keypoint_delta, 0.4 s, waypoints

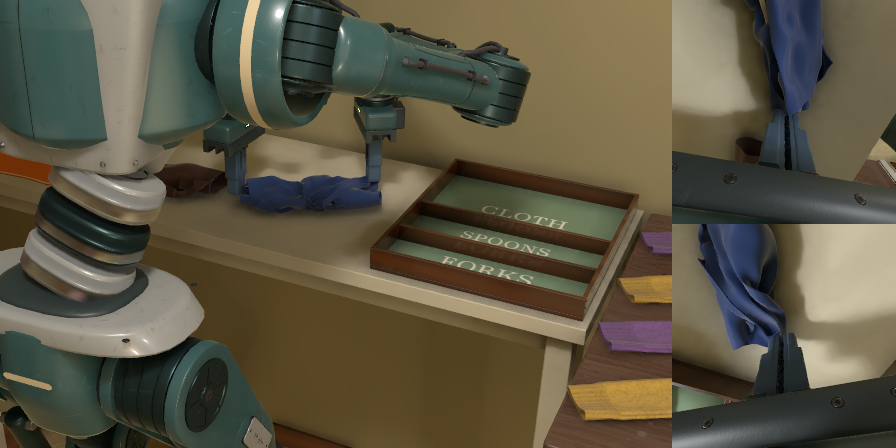R 66 676 1466, 0 100 -1, -16 1 99, 3. L -150 692 1448, -1 100 -1, -43 -1 -90, 3. Base. Camera 719, 0 46 89, 100 -1 0

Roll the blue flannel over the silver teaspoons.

R499493500498500498496500506 L500500500498500496502500504 B500500500
